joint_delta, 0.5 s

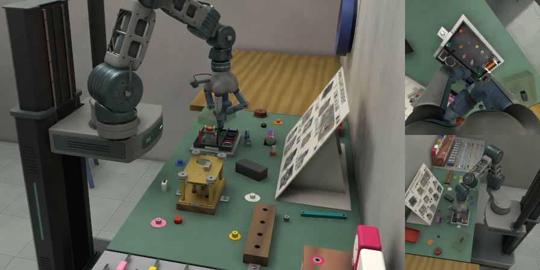R joints 62 -115 15 113 5 50 -41, 369 130 80, 6 -1 -100, -1 100 -1, 20, tips 0 -19 158, -23 0 98, 0 20 158, -21 0 124. Torso joints 534. Base. Camera 650 -1205 617, -23 89 -40, 97 26 2

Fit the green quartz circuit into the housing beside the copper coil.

R483504533494496470512485t500504498i500500500m500493497r500500500 B500500500
